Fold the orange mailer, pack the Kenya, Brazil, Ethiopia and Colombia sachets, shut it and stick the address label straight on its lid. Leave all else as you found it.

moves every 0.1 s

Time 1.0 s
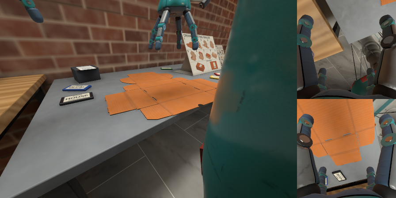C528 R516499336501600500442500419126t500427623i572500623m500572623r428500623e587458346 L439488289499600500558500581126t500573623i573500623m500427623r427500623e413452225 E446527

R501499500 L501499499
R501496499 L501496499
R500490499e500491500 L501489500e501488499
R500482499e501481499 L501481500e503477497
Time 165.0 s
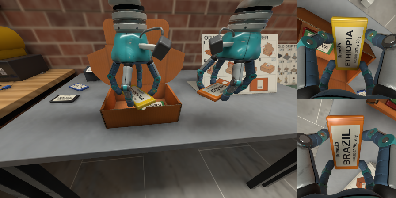C533 R548530311500600500522500597073t500456623i541500623m500542623r458500623e613487283 L490531307500600500487500401071t500547623i536500623m500462623r456500623e423453296 E500533

Ri492497499m499492499r509497499 Li492498498m503509498r509498499
Ri492497499m499492499r509497499 Li492498498m503509498r509498499
Ri492497499m499492499r510497499 Li492498498m503509498r509498499
Ri492497499m499492499r510497499 Li492498499m503509499r509498499
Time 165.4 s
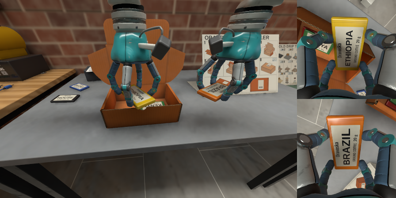C533 R548530311500600500522500597073t500456623i541500623m500542623r458500623e613487283 L490531307500600500487500401071t500547623i536500622m500462623r456500623e423453296 E500533

Ri492497499m499492499r510497499 L504498505500504500500i492498499m503509499r509498499 B500500499
Ri492497499m499492499r510497499 L515498527500515500500i492498499m503509498r509498499
Ri492497499m499492499r509496499 L519501545500525500500i491498498m503509498r509498499
Ri492497499m499492499r510496499 L503501543500529499500i491498498m503509498r509498499
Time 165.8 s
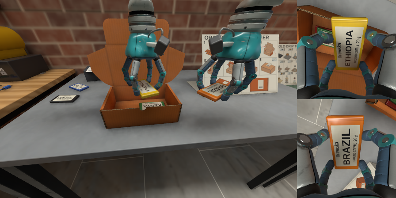C533 R547530311500600500522500597073t500456623i541500623m500542623r458500623e613487283 L495532321500600499461499408072t500547623i536500623m500462623r456500623e429457298 E500533

Ri492497499m499492500r510496499 L481505532501528499500i491498498m503509498r509498499
Ri492497499m499492500r510496499 L467517519501520499500i492498498m503509498r509498499e477511500
Ri492497499m499492499r510496499 L468529509501511500500i492498498m503509498r509498499e478513500
Ri492497499m499492499r510496499 L482539505501505500500i492498498m503509498r509498499e492521501
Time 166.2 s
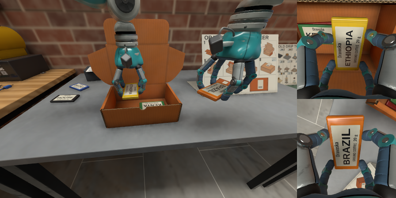C533 R548530311500600500522500597073t500456623i541500623m500542623r458500623e613487283 L484539328500600500440500420071t500547623i536500623m500462623r456500623e422463298 E500533

Ri492497499m499492499r510496499 L495543505i492498498m503509498r509498499
Ri492497499m499492499r510496499 L499542504i492498499m503509498r509498499
Ri492497499m499492499r510496499 L500536503i492498499m503509498r509498499
Ri492497499m499492499r510496499 L500526502i492498499m503509499r509498499
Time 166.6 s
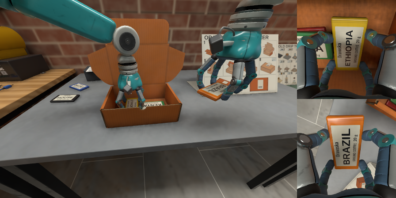C533 R548530311500600500522500597073t500456623i541500623m500542623r458500623e613487284 L482559331500600500438500421071t500547623i536500623m500462622r456500623e425475298 E500533

Ri492497499m499492499r510496499 L500517500i491498498m503509498r509498499
Ri492497499m499492499r510496499 L501511498t500494500i493500498m500508499r510500499
Ri492497499m499492499r510496499
Ri492497499m499492499r510496499 L500499499
